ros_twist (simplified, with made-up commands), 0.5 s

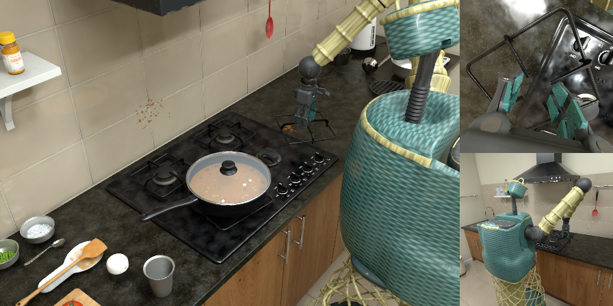R 546 -305 107, 0 -1 -100, -10 100 -1, 56. Base. Camera -261 1117 1098, 53 -62 -58, -77 -64 -1

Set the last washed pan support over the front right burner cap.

twist: {linear: {x: 0.068, y: 0.245, z: -0.018}, angular: {x: 0.00, y: 0.00, z: 1.06}}
gripper: {position: 0.046}
cmd_vel: {linear: {x: 0.000, y: 0.000}, angular: {z: 0.000}}
